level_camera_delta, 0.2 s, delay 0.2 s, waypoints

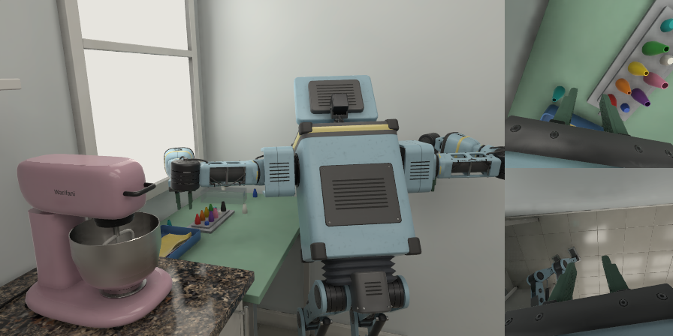R 745 493 1540, 0 100 0, 98 0 -19, 42. L -301 521 1471, 0 100 1, 100 0 -4, 37. Base. Camera 609, -1 24 97, 100 3 0

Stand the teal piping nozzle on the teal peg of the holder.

R499500500500500500500 L456499472500529500502 B499500500
